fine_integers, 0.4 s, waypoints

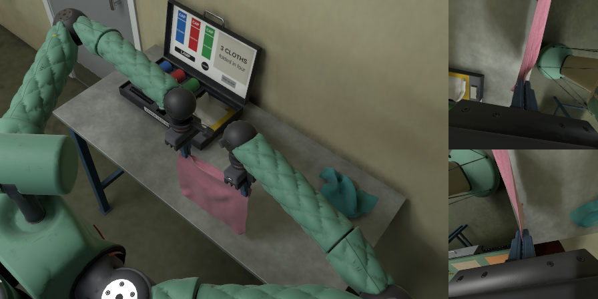R 514 -235 303, -1 -18 -98, 100 0 -1, 2. L 514 -3 281, -1 -6 -100, -100 0 1, 2. Base. Camera -34 -569 1317, 49 37 -79, 64 -77 3
51448,-23547,30323,21318,21284,-2112,185,51422,-325,28052,21840,-21911,526,209,0,0,0

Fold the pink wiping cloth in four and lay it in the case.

55431,-23508,26014,21522,21577,-2549,390,54967,-153,23896,21720,-21572,-58,339,0,-5,-3
